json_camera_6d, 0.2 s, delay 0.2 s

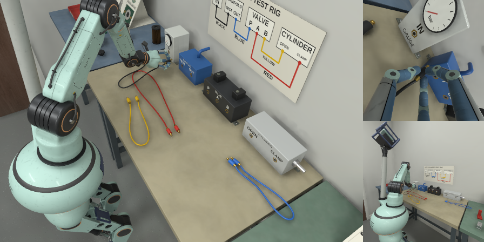R -77 -316 1472, 64 -9 76, 76 10 -64, 14, tips 0 -16 146, 11 7 144, -14 9 146. Base. Camera 924, 2 -68 -73
{"arm": {"position": [-0.077, -0.316, 1.472], "rotation": [0.018, -0.991, -0.135, 0.764, 0.101, -0.637], "gripper": 0.014, "thumb": [0.000, -0.016, 0.146], "index": [0.011, 0.007, 0.144], "middle": [-0.014, 0.009, 0.146]}, "base": [0.000, 0.000, 0.000]}

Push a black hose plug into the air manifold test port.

{"arm": {"position": [-0.044, -0.282, 1.459], "rotation": [0.164, -0.982, -0.094, 0.747, 0.185, -0.638], "gripper": 0.000, "thumb": [0.000, -0.012, 0.144], "index": [0.010, 0.006, 0.145], "middle": [-0.010, 0.005, 0.143]}, "base": [0.000, 0.000, 0.000]}
